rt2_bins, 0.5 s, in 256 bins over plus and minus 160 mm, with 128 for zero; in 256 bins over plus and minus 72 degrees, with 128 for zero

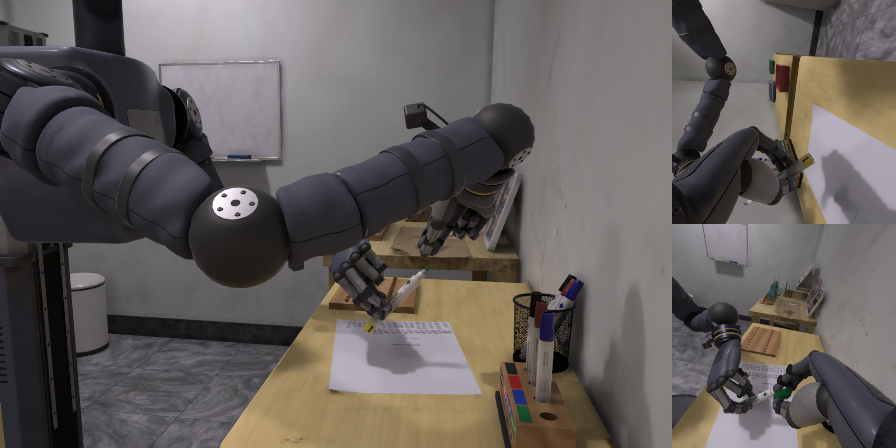R 549 -73 193, -41 22 -88, 30 95 10, 4, tips 15 37 124, 24 56 126, 6 56 125, -10 42 56, -22 42 51. L 486 -30 88, 70 -27 -66, 25 96 -13, 10, tips 16 -33 125, 23 -59 126, 7 -59 125, -10 -43 56, -22 -41 51. Base. Camera 473 -866 354, -7 98 -16, 100 7 0

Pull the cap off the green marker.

0 127 106 116 127 129 101 255 128 128 128 128 128 128 128 129 129 128 128 128 128 128 128 132 132 140 119 180 137 255 127 129 128 129 127 129 128 128 128 128 128 128 128 128 128 128 128 128
